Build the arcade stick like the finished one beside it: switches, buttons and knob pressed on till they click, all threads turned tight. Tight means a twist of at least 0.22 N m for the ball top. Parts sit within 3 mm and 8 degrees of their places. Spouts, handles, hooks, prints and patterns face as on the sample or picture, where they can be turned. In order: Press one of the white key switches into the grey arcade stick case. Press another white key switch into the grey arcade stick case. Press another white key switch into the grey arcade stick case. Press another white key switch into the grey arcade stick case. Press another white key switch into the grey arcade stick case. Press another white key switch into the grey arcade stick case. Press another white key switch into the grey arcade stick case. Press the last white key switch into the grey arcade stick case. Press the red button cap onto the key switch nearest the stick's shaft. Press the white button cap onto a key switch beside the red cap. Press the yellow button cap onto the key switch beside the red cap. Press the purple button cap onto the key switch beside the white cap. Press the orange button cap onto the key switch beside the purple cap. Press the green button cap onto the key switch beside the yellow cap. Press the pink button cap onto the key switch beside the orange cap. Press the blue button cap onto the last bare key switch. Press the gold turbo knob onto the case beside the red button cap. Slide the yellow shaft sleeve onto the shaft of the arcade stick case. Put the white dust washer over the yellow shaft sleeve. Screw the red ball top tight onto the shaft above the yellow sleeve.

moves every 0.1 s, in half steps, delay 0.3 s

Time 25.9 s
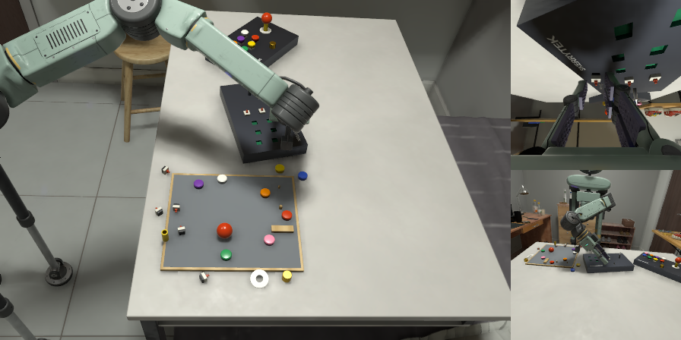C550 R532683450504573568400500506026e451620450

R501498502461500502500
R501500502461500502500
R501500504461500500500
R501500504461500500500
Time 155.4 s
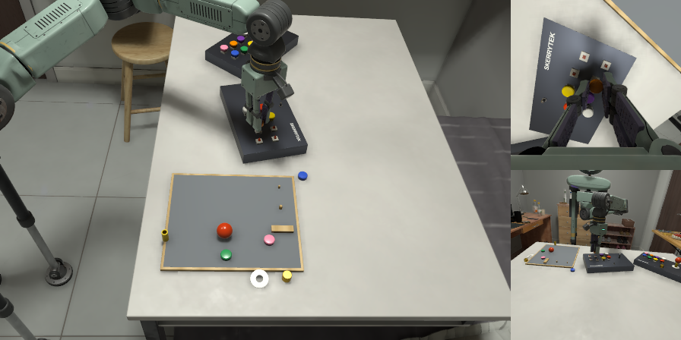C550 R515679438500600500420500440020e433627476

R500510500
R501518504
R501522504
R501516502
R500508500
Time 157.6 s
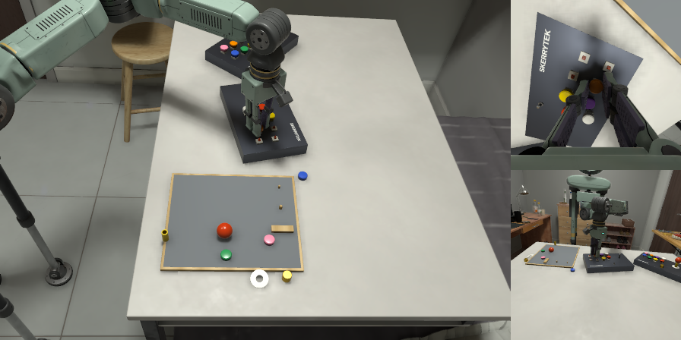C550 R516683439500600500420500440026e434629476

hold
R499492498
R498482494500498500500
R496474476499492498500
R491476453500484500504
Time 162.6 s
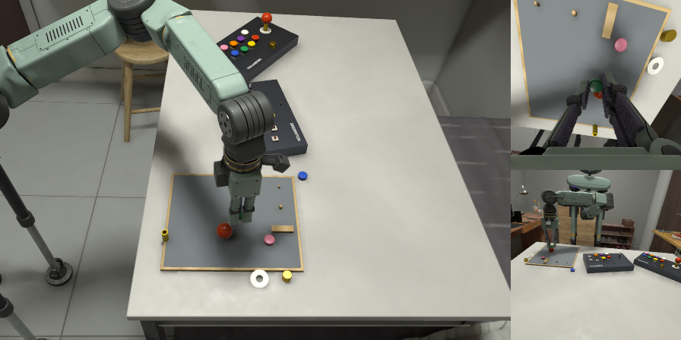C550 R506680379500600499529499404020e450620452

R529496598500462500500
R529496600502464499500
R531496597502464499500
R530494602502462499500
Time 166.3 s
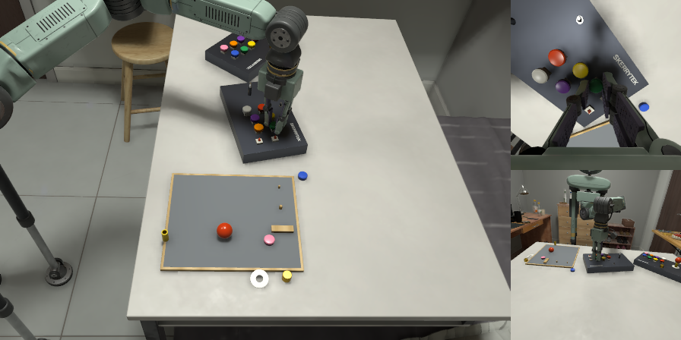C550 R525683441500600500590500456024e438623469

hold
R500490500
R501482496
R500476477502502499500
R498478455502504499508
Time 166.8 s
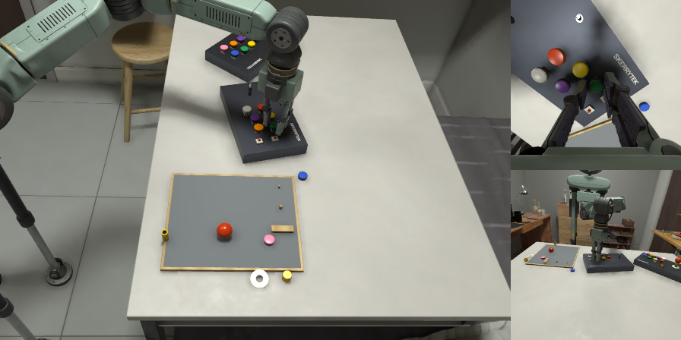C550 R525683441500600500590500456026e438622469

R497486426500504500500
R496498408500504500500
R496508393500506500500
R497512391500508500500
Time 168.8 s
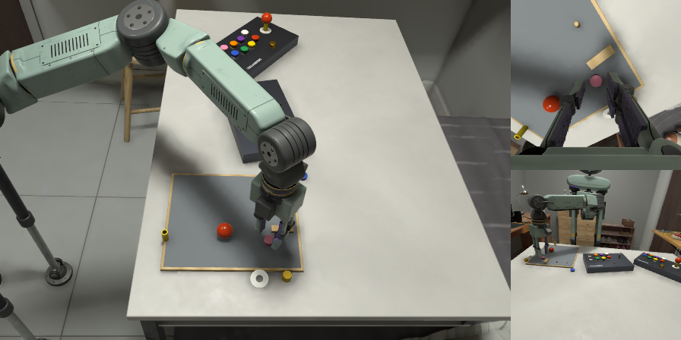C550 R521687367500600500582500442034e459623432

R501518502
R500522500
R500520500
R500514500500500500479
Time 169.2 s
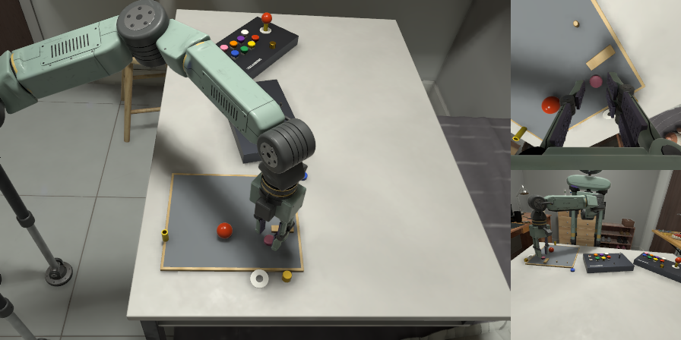C550 R521689367500600500582500442034e459624432

R500508500
R500504500
R500502500
hold
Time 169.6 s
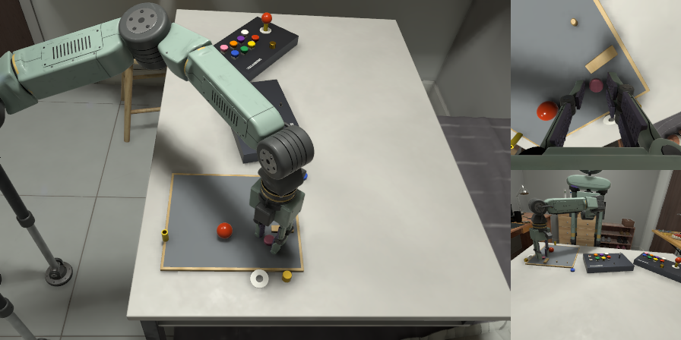C550 R521692367500600500582500442028e459625433

hold
hold
R500502500500500500490
hold
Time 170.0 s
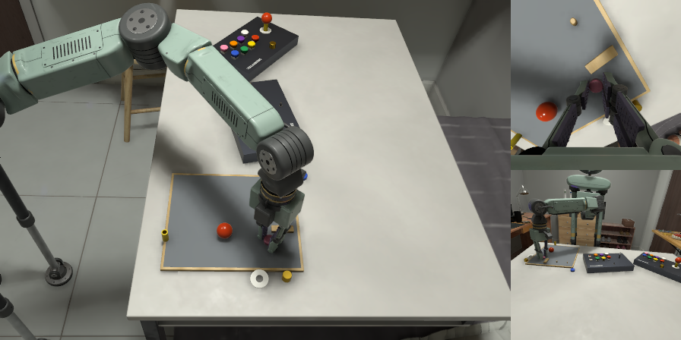C550 R521692367500600500582500442020e459625433

hold
R501492502
R500482506
R500470523
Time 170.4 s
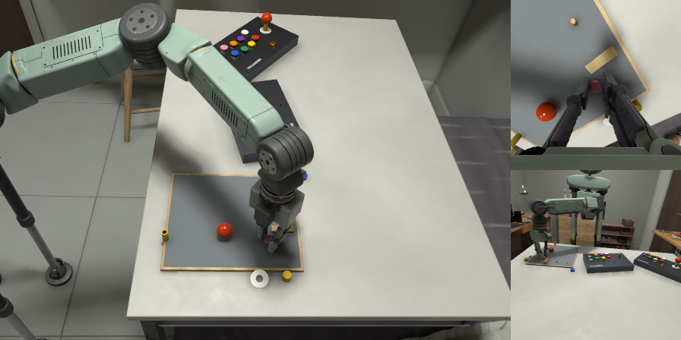C550 R521692367500600500582500442020e459625433

R497466544
R495470572e476488556
R491478596
R491484606
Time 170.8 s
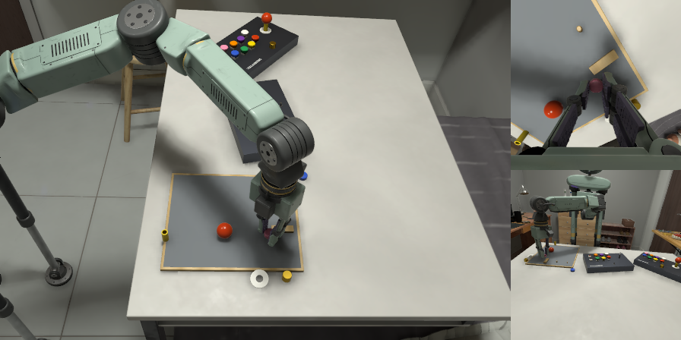C550 R521687372500600500582500442020e457623436

R491484612
R491484610
R491484610
R491484610
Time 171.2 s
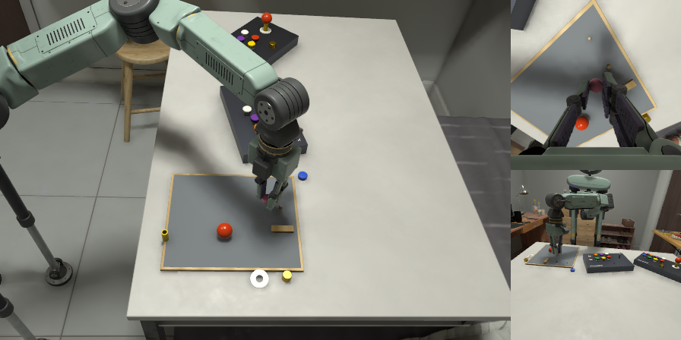C550 R519683392500600500582500442020e450620451

R491484610
R492488602
R494492591
R495496566
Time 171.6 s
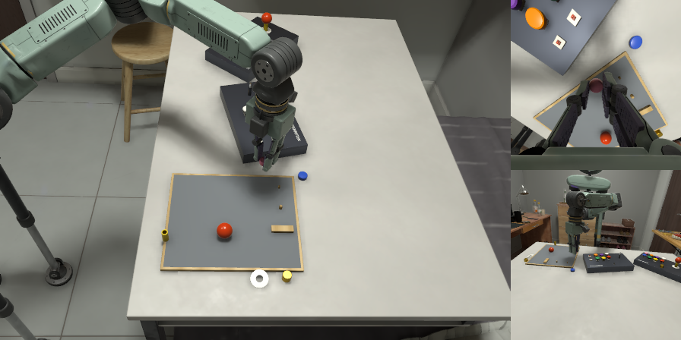C550 R518679415500600500582500442020e441619464

R496500540
R498502517
hold
R500500500
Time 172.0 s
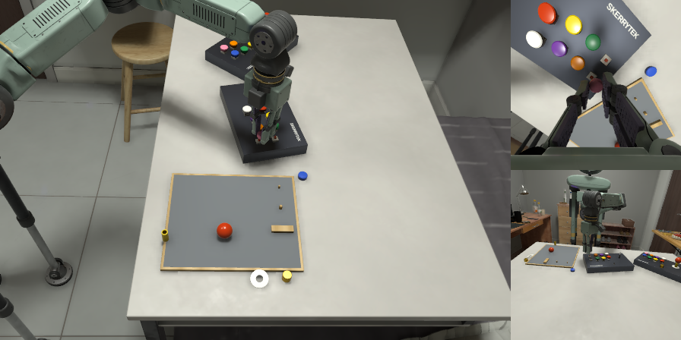C550 R517678430500600500582500442020e436619470

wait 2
R498510499
R495518497
R496522499
R498516501
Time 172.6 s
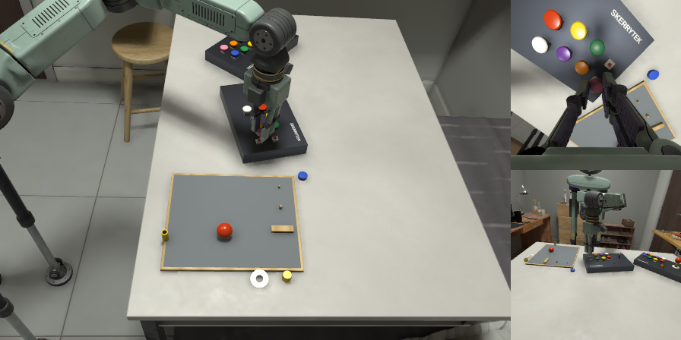C550 R517679431500600500582500442020e435619470

R498510501
R500502500
R500500500
hold
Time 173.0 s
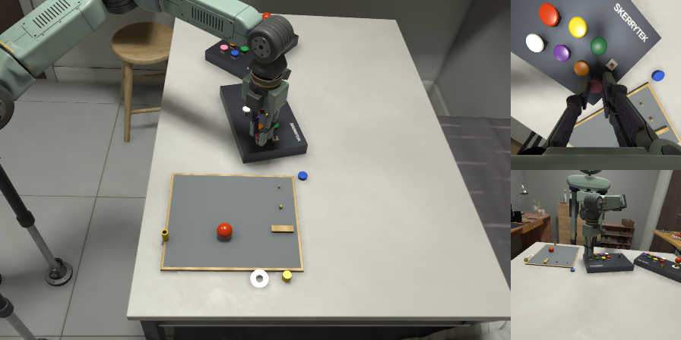C550 R516682430500600500582500442020e435620471

R500502500
R500508500
R500516500
R500524500
R500532500
R500540500
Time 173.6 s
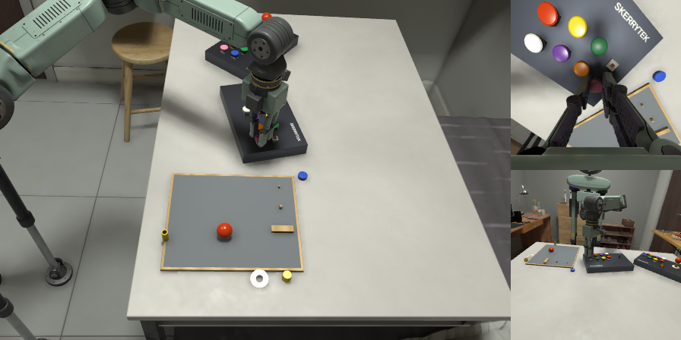C550 R516683430500600500582500442020e435620471

R500546500
R500548500
hold
hold
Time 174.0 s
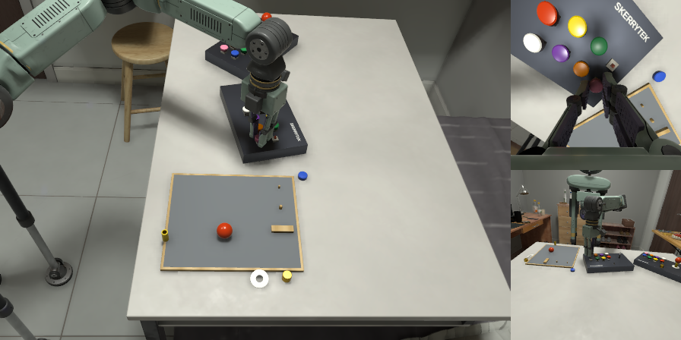C550 R516683430501600500582499442020e435621471

R500524500
R500506500499500502510
R500502500499500502506
hold
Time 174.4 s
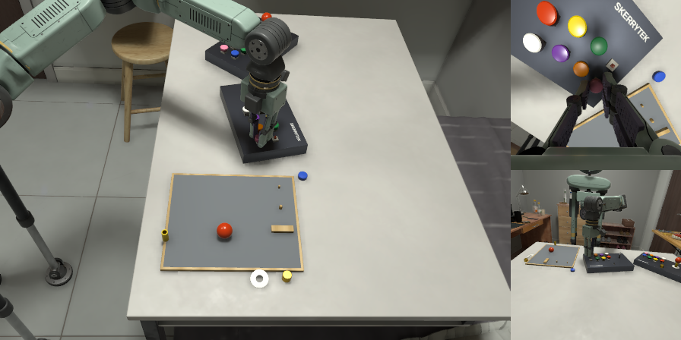C550 R516683430501600500582499442020e435621471

hold
hold
hold
R502490499
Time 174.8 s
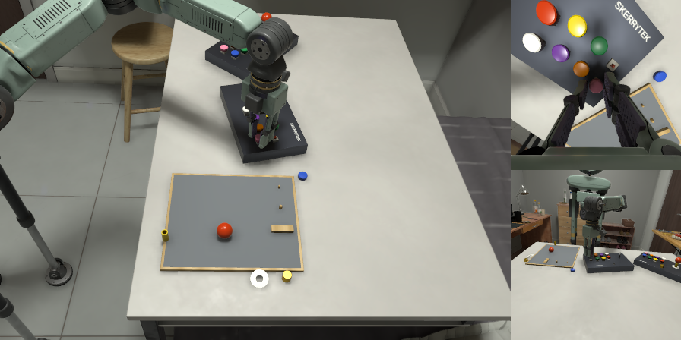C550 R516683430500600500582500442026e435621471

R508482498500500500508
R525476485
R545478469
R568496453
R582516443
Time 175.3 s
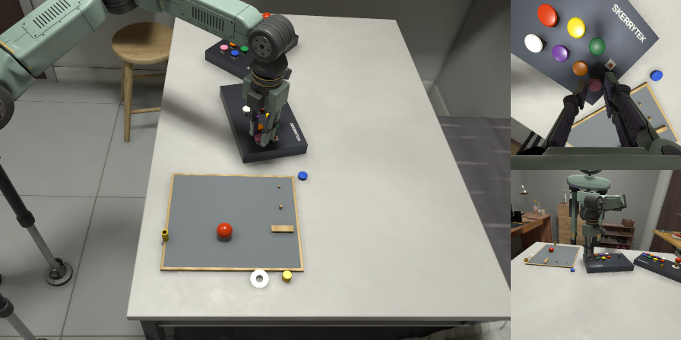C550 R518680429500600499582500442032e437620469

R585538440
R578548446
R557542460
R537528475501500498500
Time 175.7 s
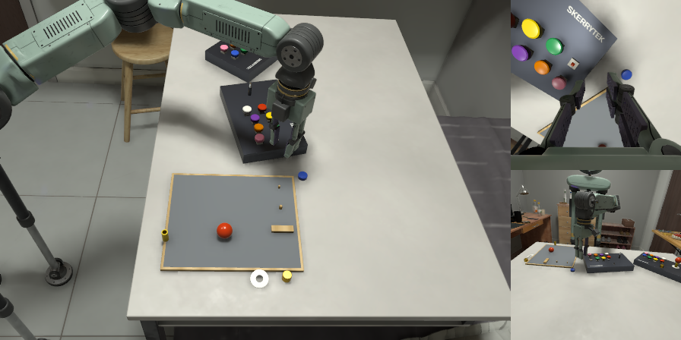C550 R533682418499600499582500442034e450625454

R516514489
R505506496
hold
hold
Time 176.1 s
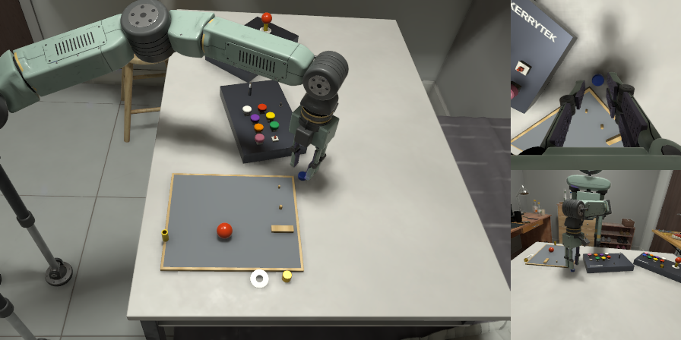C550 R542688412499600500582500442034e457630443

R501506502
R501512502
R501520502
R500522500
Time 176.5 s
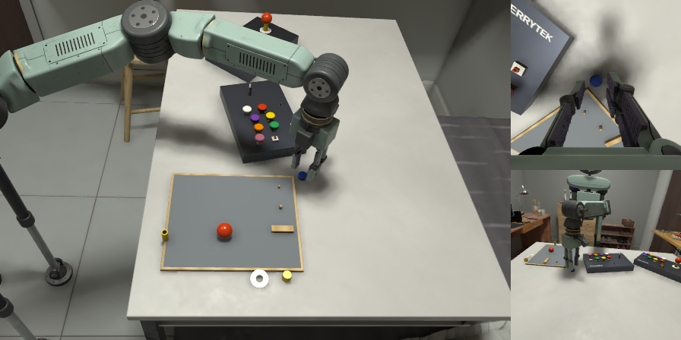C550 R542689412500600500582500442034e457630444

R500518500
R500514500500500500479
hold
R500504500
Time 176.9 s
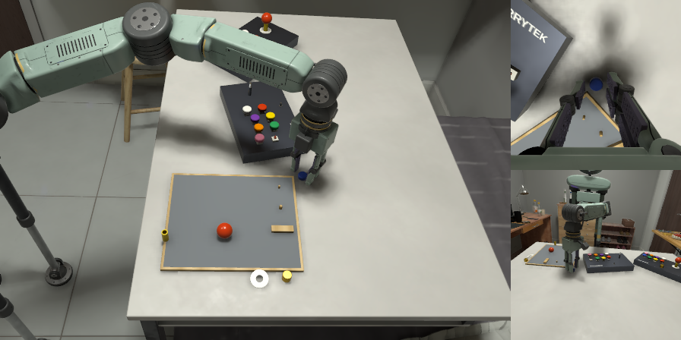C550 R542693412500600500582500442034e457632444

hold
hold
R501492502
R497482505
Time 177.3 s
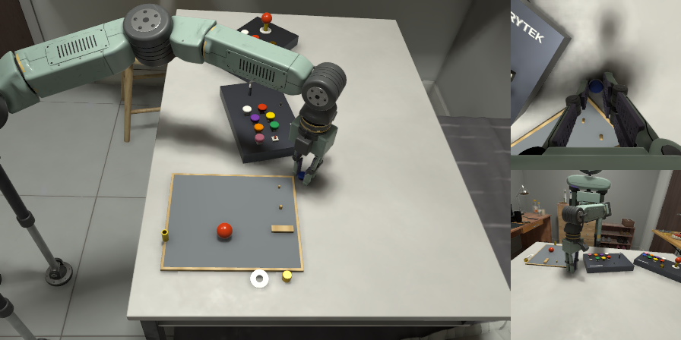C550 R542694412500600500582500442021e457632444

R488464516500500500490
R477450531
R462444552
R449448566
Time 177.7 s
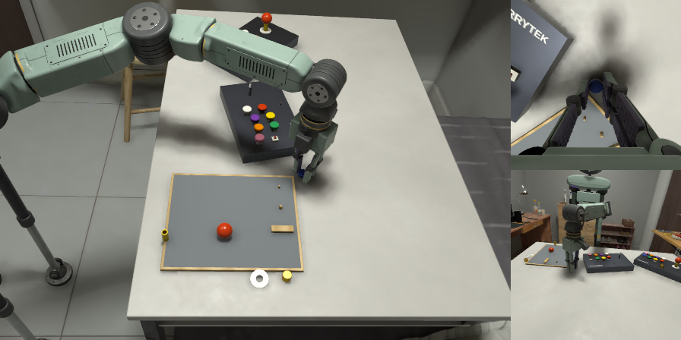C550 R541690414500600500582500442020e456630446

R445462571
R449472566
R463488547
R477498529
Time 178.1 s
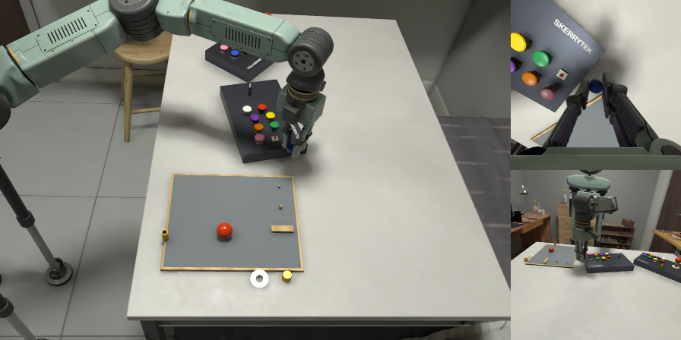C550 R532680426501600500582500442020e447623458

R489502513
hold
hold
hold
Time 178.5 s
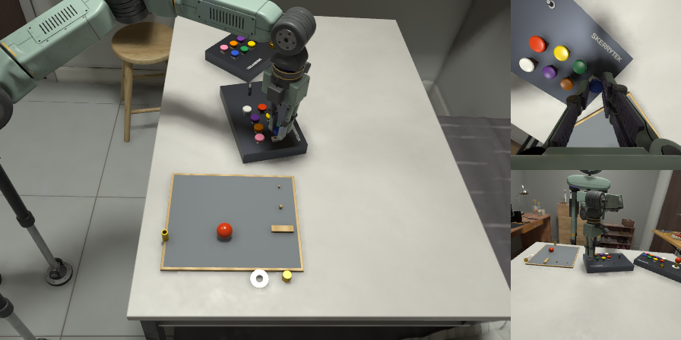C550 R526679433500600500582500442020e441621465

R498510499
R496518499
R496522499
R498516499
R500510500
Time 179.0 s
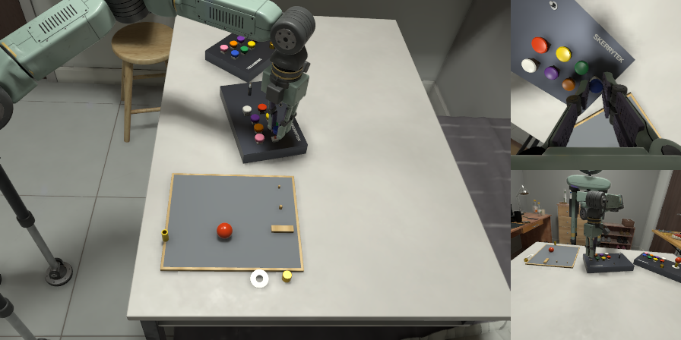C550 R526680433500600500582500442020e441622465

hold
hold
hold
R500506500
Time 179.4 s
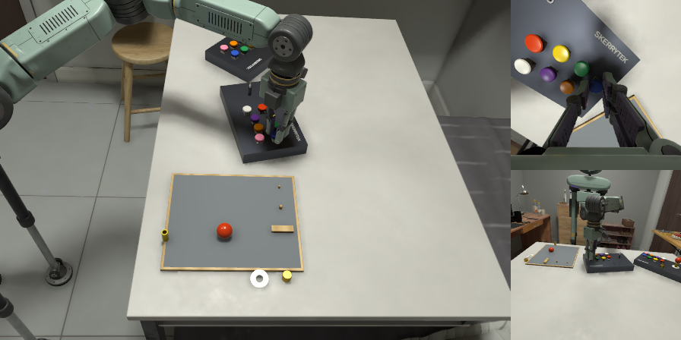C550 R525683433500600500582500442020e441623466

R500516500
R500524500
R500532500
R500540500
R500548500
hold
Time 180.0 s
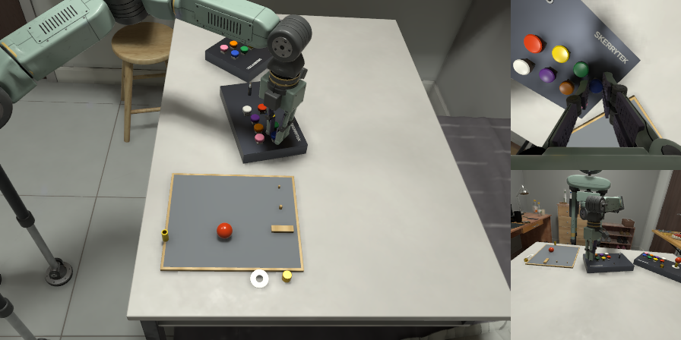C550 R525683433501600500582500442020e441623466

hold
R500524500
R500506500499500502510
R500502500499500502506
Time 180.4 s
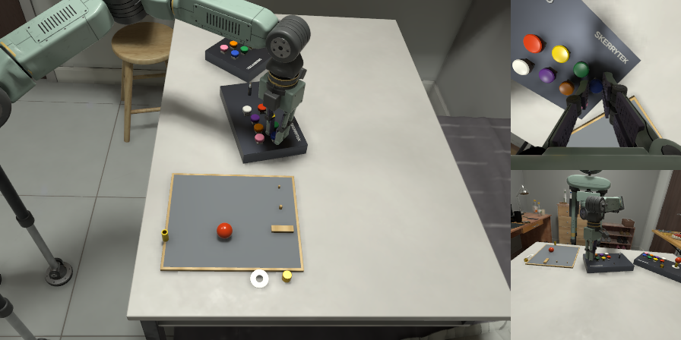C550 R525683433501600500582499442020e441623466

hold
hold
hold
hold
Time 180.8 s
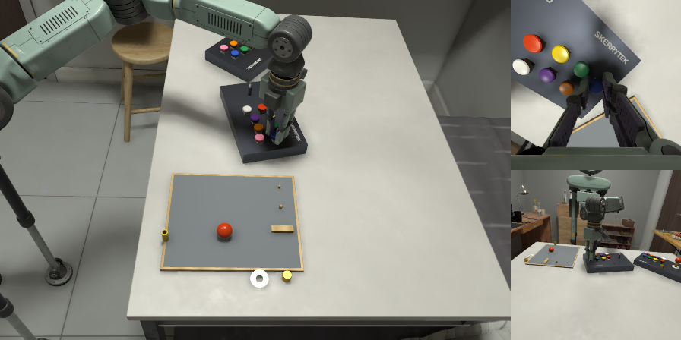C550 R525683433500600500582500442020e441623466

hold
hold
hold
hold
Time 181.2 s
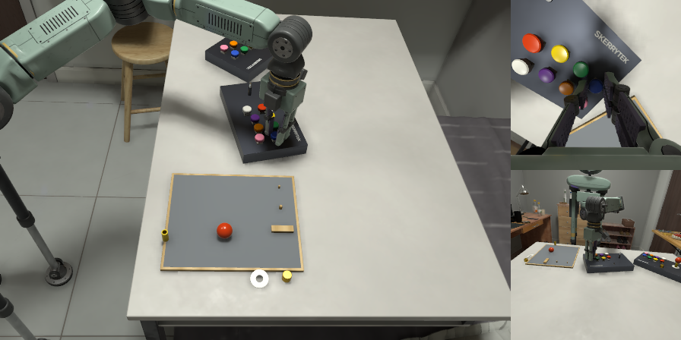C550 R525683433500600500582500442026e441623466

R500492500
R501482496
R502476477
R502476454500500500504
R505486426
R506498407
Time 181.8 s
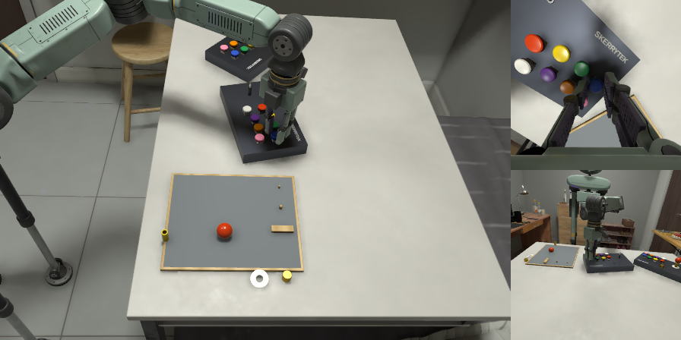C550 R525681432500600499582500442026e441622465

R507508395
R506512393
R506512391
R507514395
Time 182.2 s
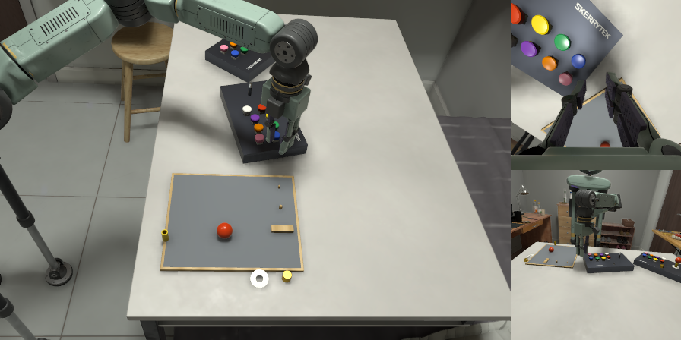C550 R526679417500600500582500442030e447621457

R506514393
R506516393
R508516392
R508514392
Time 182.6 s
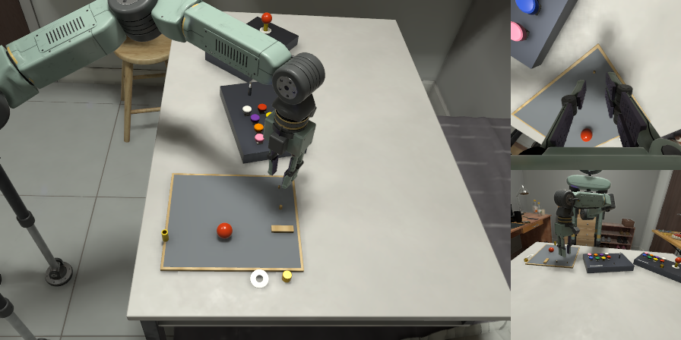C550 R527681394500600500582500443030e454622444

R506514393
R504514393
R506514399
R505512405
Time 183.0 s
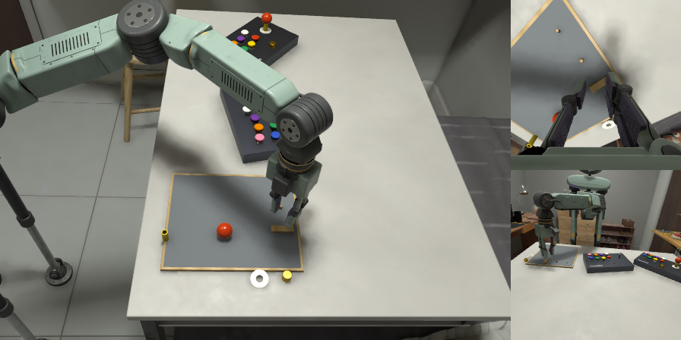C550 R529684372499600500582500443030e460625428

R504510431
R503506458
R503502481
R500500494
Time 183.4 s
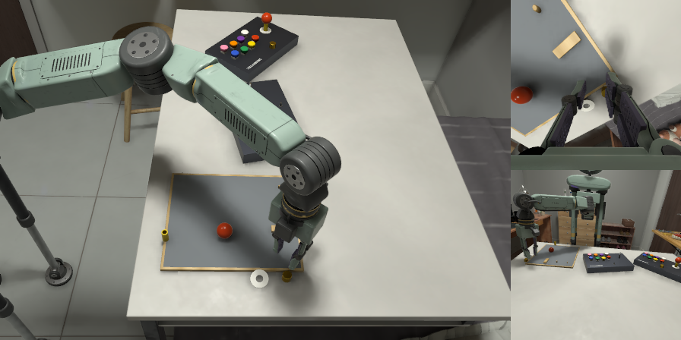C550 R529687352499600500582500442030e463628411

hold
hold
R500504500
R500510500
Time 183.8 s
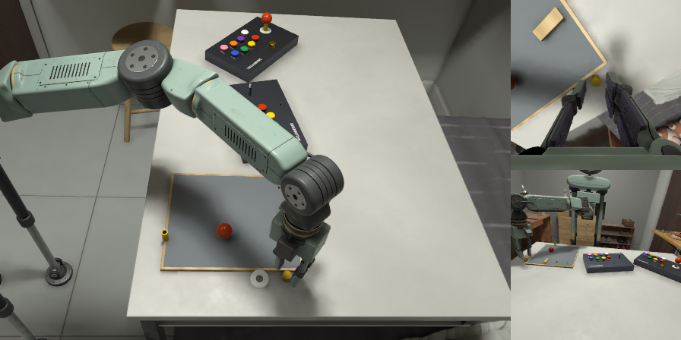C550 R530688348500600500582500442030e463629409

R500516500
R500520500
R500518500
R500514500502500499480
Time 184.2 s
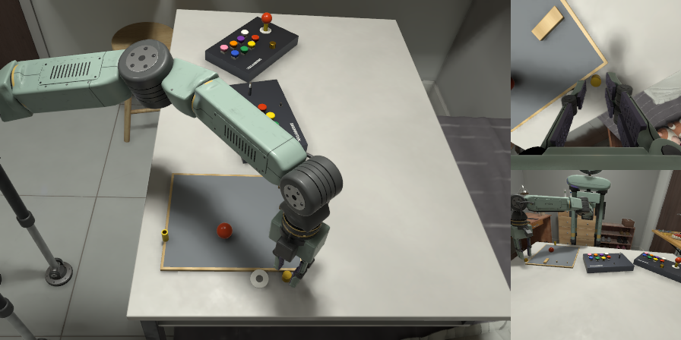C550 R530689348500600500582500442030e463630409

hold
R500504500
hold
hold
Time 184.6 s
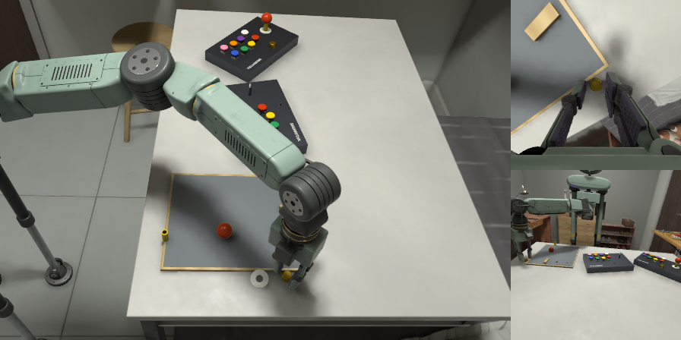C550 R530692348500600500582500442027e464631409

hold
hold
R501492502500500500490
R500482506
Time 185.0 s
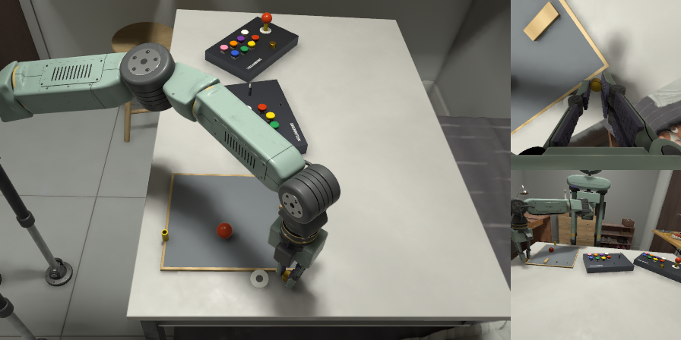C550 R530692348500600500582500442016e464631409

R499470527
R500466552
R501470581
R500478599
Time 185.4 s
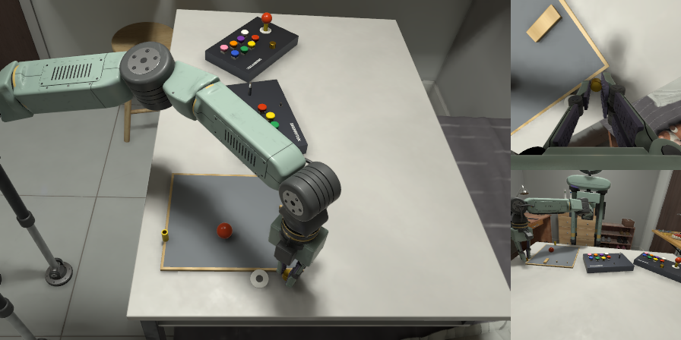C550 R530690349500600500582500442016e463629411

R500482614
R500482614
R500482614
R500482614
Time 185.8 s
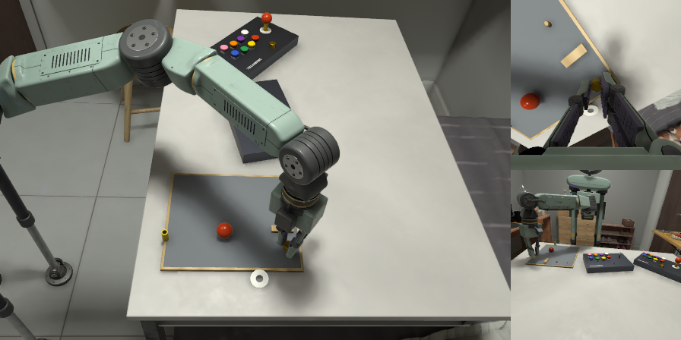C550 R530684366501600500582500442016e460625427

R500482614
R500484616
R500484614
R499484612
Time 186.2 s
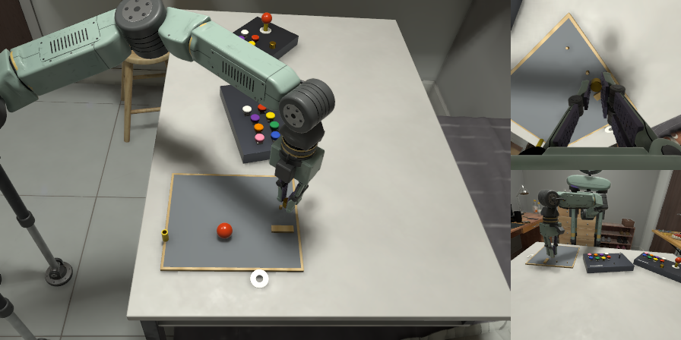C550 R530681390500600500582500442016e455622443

R500484616500500500500
R500488614
R499492612
R500496614
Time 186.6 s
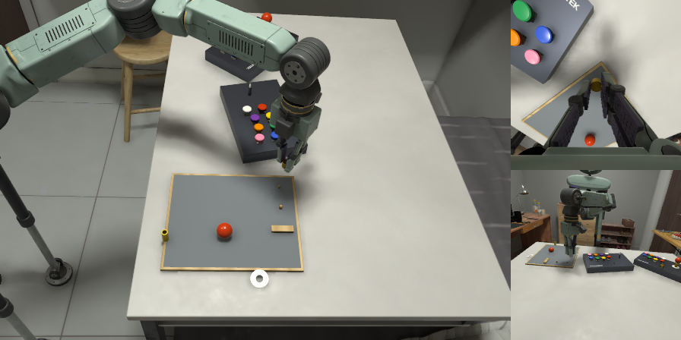C550 R530677417500600500582500442016e448621455

R500498614
R500502616
R500506608
R500508599
